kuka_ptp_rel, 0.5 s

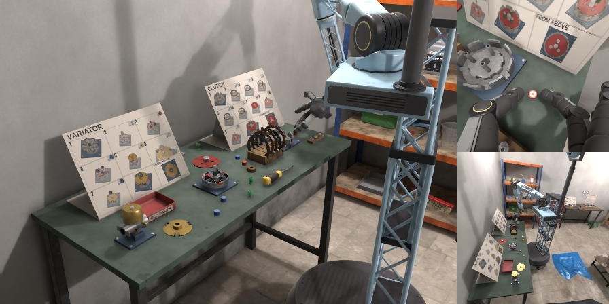R joints 49 70 -19 119 -69 -62 87, 422 -388 43, 65 15 -74, 24 -97 1, 31, tips 0 -29 176, 30 125 157, 0 26 178, -30 124 157. Torso joints 737. Camera -129 1570 832, 38 -82 -42, -91 -42 0

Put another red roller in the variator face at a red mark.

PTP_REL {A1 0.09, A2 1.17, A3 0.32, A4 -1.10, A5 0.28, A6 0.34, A7 0.16}
GRIP(30.9)
